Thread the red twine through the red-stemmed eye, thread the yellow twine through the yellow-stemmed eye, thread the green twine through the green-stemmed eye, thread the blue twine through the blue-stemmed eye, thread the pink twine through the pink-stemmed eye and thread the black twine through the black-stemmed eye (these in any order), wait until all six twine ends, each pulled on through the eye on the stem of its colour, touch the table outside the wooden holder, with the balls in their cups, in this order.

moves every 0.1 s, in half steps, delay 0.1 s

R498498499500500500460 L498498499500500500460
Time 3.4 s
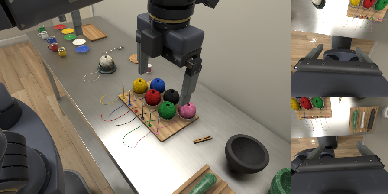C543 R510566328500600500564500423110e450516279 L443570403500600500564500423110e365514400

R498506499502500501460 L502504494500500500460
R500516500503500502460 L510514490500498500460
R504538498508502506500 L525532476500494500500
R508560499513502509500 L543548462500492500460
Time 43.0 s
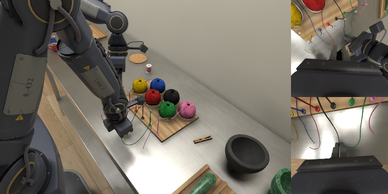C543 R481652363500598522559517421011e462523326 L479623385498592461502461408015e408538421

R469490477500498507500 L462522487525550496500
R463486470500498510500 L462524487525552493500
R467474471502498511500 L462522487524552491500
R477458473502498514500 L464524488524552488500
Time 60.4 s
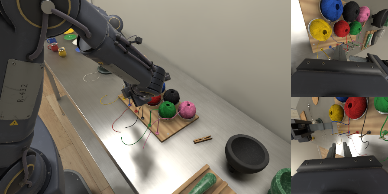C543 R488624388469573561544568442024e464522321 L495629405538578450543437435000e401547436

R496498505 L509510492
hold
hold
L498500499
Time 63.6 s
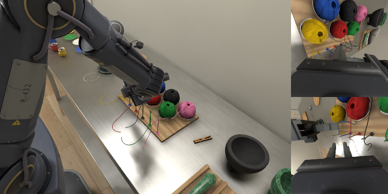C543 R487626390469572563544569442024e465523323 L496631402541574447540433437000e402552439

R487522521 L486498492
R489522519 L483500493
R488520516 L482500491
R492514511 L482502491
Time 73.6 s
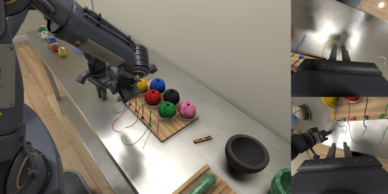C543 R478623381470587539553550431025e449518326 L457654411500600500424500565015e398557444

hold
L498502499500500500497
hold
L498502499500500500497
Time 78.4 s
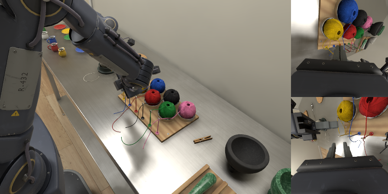C543 R480625398469572563544569442025e459522329 L489631413541574446558434452002e395554445

R490524520 L487498491
R488528523e505520534 L485502489
R489526522e504520532 L482504487
R490522517 L481502486
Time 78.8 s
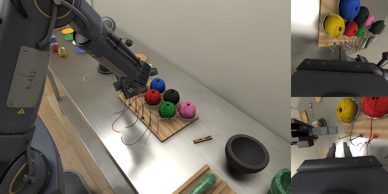C543 R479630403469572563544569442025e460525334 L486631411540574446558434453002e393553445

R493514510 L483502485
L490500490
hold
R498500499
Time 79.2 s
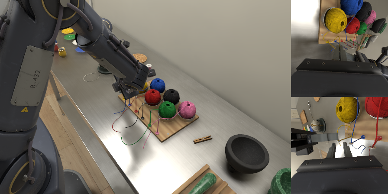C543 R478633405469572563544569442025e461527337 L484632409540574446558434452002e391552445

hold
hold
R500498497502500501497
R500498497502500501496
R498498499500500500500
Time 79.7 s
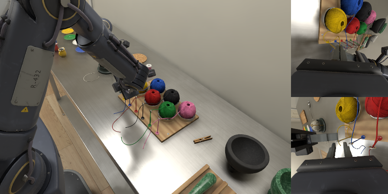C543 R478633405469571563544569443025e461527337 L484632409540574446558434453002e391552445

R498498499500500500497
R498498499
R498498499500500500497
R498498499
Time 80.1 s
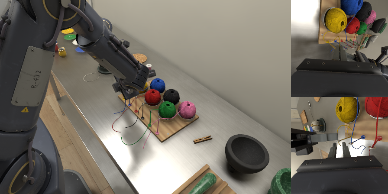C543 R478633405469571563544569443018e461527337 L484632409540574446558434453002e391552445

R500498497500500500497
R500500497
R498500499500500500497
hold
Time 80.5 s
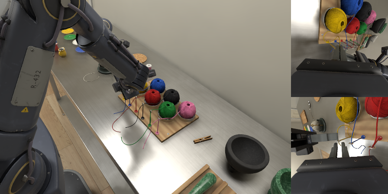C543 R478633405469571563544569443012e461527337 L484632409540574446558434453002e391552445

R498498499501500498497
hold
R500498497500500500497
hold
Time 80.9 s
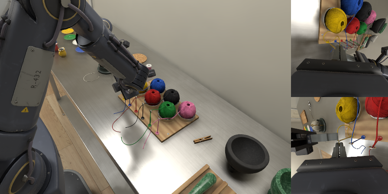C543 R478633405470571563544569443002e461527337 L484632409540574446558434453002e391552445

hold
L498498499500500500514
hold
hold
hold
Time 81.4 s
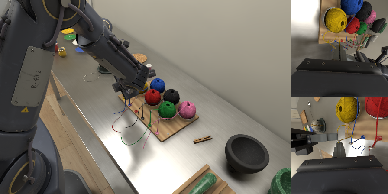C543 R478633405469571563544569443000e461527337 L484632409540574446558434453008e391552445

hold
hold
L498498499
L492488504
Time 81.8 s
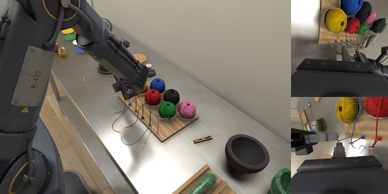C543 R478633405469571563544569443000e461527337 L484632409540574446558434453016e391552445

L481478509
L468472506
R497500498 L460472498
R489502492495500496500 L466474500
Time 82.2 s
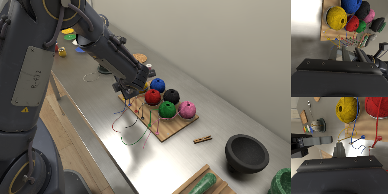C543 R478633405469571563544569443000e461527337 L479628411540574446558434453016e387549444

R479506482489500492500 L472476504502500501500
R461512469480500483500 L462470512506502502500
R449520458474500478500 L444458519511506505540
R436530448472500477500e424478506 L425448524518510509540
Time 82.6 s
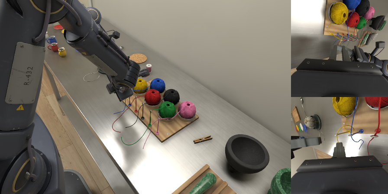C543 R472635401475579555549560436000e456525337 L472622412539576448558436451016e380544442

R431540439469500477500 L416444530526512512540
R429548435469500477500 L412442532529512514540
R432550437471500479500 L416442533529512514540
R435550440474500481500 L425446532526512512532
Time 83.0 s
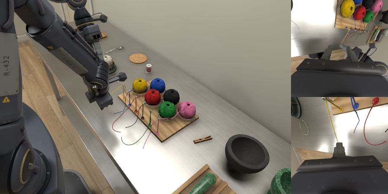C543 R458643389489592537557537426000e440521338 L455611419529587460559451436055e368531432

R439544445477500481500e417512528 L437454525523510509500
R453534456483500485500e425514524 L453466517517506507500
R471520471489500492524e447512515 L470480510511504505500
R488510486e474508508 L486490505
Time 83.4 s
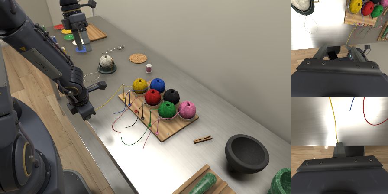C543 R447652379500597524560519422000e425523343 L443602424522593471557464426080e359524422

R496502495498500499500e490502503
hold
R500498497500500500500
R498500499
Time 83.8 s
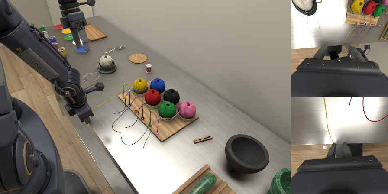C543 R446652378501598522560517422024e422524344 L443602425521594472557465426080e358523421

R497500498
R490496490500500503500
R480492483501498506500
R469490475500498510500
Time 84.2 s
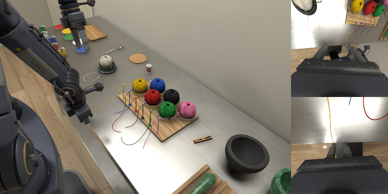C543 R445652378500598522560518422024e422524344 L443602425521594472557465426080e358523421

R465484470499498512500
R477460471499498514500
R495434476501496516540
R519414484501496516540
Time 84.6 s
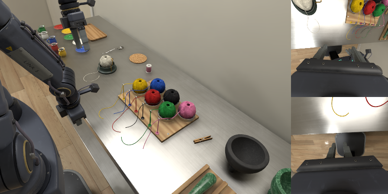C543 R440646372491597522559523423024e422520337 L443602425521594472557465426080e358523421

R540406490502498514540
R558402498503500510540e504478434
R568408503502500504532
R571408505502500501500
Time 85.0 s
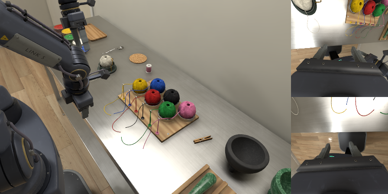C543 R448627371482595524558530424069e422514321 L443602425521594472557465426080e358523421

R572408506502500501500
R574406507503500502500
R571410508503500502500e519498487
R565416506e516500495
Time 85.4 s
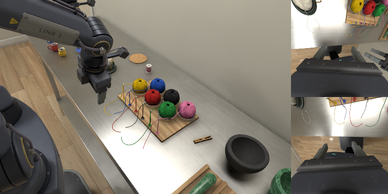C543 R463609373480595525557532425080e425512313 L443602425521594472557465426080e358523421

R558424505502500501500e517500500
R544444505e516500505
R528466503502500501500e511500505
R512484501e505500504
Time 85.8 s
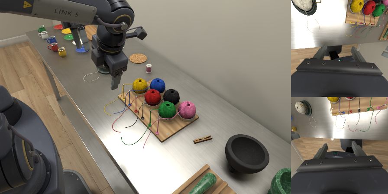C543 R474595374479594526557533425080e429512312 L443602425521594472557465426080e358523421

Re502500501
hold
hold
hold
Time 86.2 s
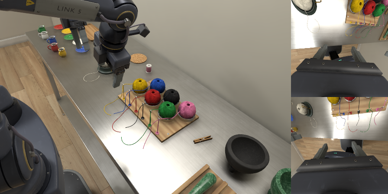C543 R474594374479594527557534425080e429512312 L443602425521594472557465426080e358523421

R500498497
hold
hold
hold
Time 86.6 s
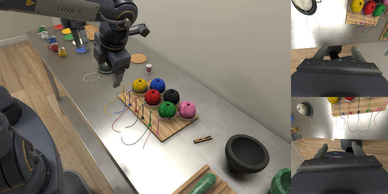C543 R474594374479594527557534425080e429512312 L443602425521594472557465426080e358523421

hold
hold
hold
hold
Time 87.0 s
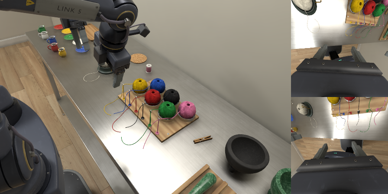C543 R474594374479594527557534425080e429512312 L443602425521594472557465426080e358523421

hold
hold
hold
hold
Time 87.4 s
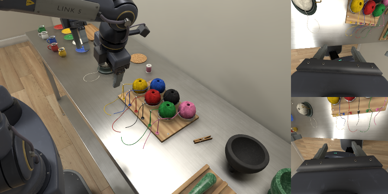C543 R474594374479594527557534425080e429512312 L443602425521594472557465426080e358523421

done
